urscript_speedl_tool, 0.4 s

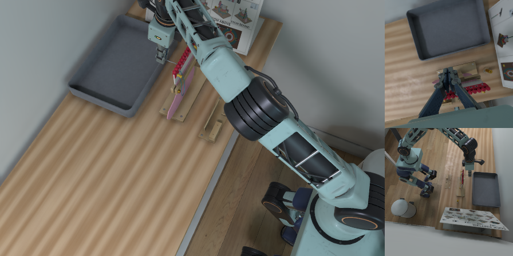R -111 842 658, -18 98 9, 42 -1 91, 1. Base. Camera 1825, -2 89 45, 100 3 0

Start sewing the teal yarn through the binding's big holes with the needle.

speedl(in_tool([-0.026, 0.000, -0.005, 0.00, 0.00, 0.00]), a=5)
rq_move(255)
set_base([0.000, 0.000, 0.000])
